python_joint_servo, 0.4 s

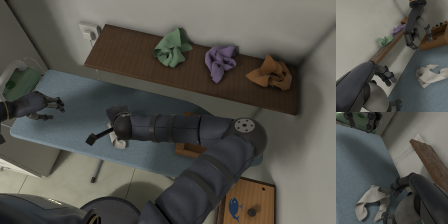R joints 92 37 -117 127 36 -51 72, 427 -45 1060, 2 0 -100, 77 64 1, 40, tips 15 19 124, 24 74 126, 6 75 125, -10 41 66, -22 39 59. L joints -8 67 -17 133 54 -26 1, 412 181 1083, 30 -30 -91, -64 64 -42, 36, tips 15 -21 124, 24 -72 125, 6 -73 125, -10 -40 66, -22 -39 59. Torso joints 873. Base. Camera 120 -253 1833, 47 5 -88, 22 -97 7
right.servo_j([1.597, 0.650, -2.036, 2.211, 0.629, -0.894, 1.257])
right.gripper.move(0.040)
right.move_thumb(0.015, 0.019, 0.124)
right.move_index(0.024, 0.074, 0.126)
right.move_middle(0.006, 0.075, 0.125)
right.move_ring(-0.010, 0.041, 0.066)
right.move_little(-0.022, 0.039, 0.059)
left.servo_j([-0.148, 1.168, -0.298, 2.325, 0.951, -0.455, 0.025])
left.gripper.move(0.036)
left.move_thumb(0.015, -0.021, 0.124)
left.move_index(0.024, -0.072, 0.125)
left.move_middle(0.006, -0.073, 0.125)
left.move_ring(-0.010, -0.040, 0.066)
left.move_little(-0.022, -0.039, 0.059)
torso.move(0.873)
base.move(0.000, 0.000, 0.000)

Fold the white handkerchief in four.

right.servo_j([1.502, 0.608, -2.145, 2.074, 0.558, -0.681, 1.113])
right.move_little(-0.021, 0.039, 0.060)
left.servo_j([-0.145, 1.180, -0.282, 2.339, 0.960, -0.466, 0.041])
left.move_little(-0.021, -0.039, 0.059)
torso.move(0.865)
